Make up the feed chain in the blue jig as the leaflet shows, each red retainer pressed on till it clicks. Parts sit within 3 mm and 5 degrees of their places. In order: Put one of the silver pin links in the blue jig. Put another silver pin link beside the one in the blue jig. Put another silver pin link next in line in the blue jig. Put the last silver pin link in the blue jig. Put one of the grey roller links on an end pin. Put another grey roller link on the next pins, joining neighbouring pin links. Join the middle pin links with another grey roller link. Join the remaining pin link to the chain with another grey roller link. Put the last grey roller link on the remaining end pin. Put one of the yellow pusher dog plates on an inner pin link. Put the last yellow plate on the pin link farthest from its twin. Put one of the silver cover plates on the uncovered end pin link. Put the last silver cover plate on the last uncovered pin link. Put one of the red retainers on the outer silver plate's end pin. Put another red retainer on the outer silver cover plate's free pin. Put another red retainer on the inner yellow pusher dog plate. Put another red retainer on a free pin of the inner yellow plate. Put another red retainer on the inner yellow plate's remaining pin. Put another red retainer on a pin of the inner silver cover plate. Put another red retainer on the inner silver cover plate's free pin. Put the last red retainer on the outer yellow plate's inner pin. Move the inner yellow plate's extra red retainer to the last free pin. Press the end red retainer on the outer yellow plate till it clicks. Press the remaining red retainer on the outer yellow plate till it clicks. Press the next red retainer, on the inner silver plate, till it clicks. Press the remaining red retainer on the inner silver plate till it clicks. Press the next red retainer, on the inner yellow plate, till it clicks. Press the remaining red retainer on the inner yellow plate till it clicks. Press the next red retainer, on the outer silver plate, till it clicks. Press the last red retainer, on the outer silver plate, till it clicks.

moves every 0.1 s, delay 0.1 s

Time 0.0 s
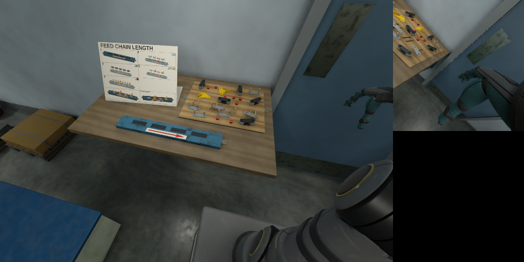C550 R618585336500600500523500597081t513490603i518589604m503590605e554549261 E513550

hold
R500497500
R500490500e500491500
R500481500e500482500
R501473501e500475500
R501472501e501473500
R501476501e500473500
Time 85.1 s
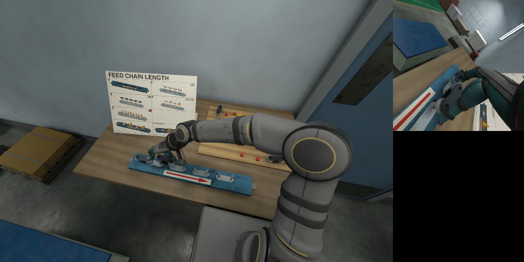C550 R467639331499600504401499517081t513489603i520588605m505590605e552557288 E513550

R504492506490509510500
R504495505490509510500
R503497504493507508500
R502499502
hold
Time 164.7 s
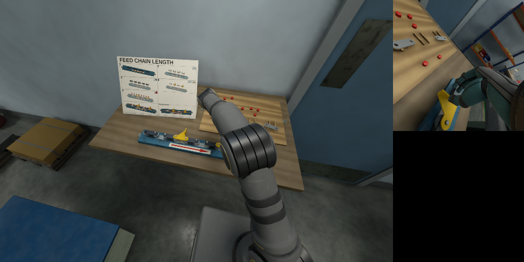C550 R534637362499600497597500476015t513525605i520553605m505553605e522563294 E513550

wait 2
Rt500499500i499502501
Rt500492501i499511502m500495497
Rt500479502i499524502m499485481
Rt501472500i497530499m500485468
Rt500472497i494525496m500492466
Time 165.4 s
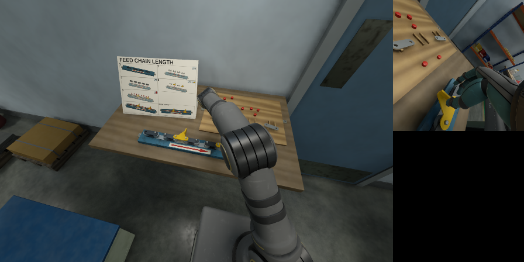C550 R534637362499600497597500476031t512512607i520570608m505542593e522563294 E513550

Rm501497479
Ri496505498
Rm500500495
hold
hold
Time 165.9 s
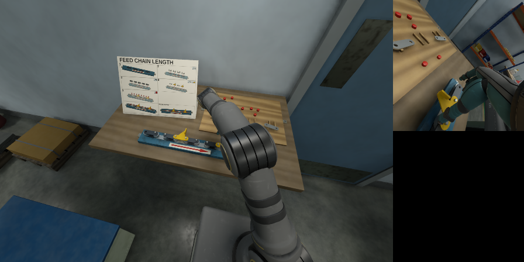C550 R534637362499600497597500476060t512490603i513588604m505536564e522563294 E513550

hold
R502500501t500502501i499499500
R506500503500497500500t500509500i499494502
R512500505500494500500t501513496i500490497
R523499510501487500500t500514490i500488491
R534499516501479500500t500512487i500490487
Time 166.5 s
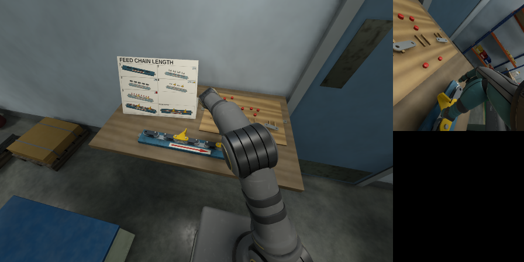C550 R536637363499600497598500480044t513501602i513578605m505537562e522563294 E513550

R546499522501471500500t500510491i500491489
R554499526501466500500t501510495i501490494
R559499527501463500500t500501499i500499500
R561499528502462500500t500501499i500501499
R562499529502462500500t500502499i500497499
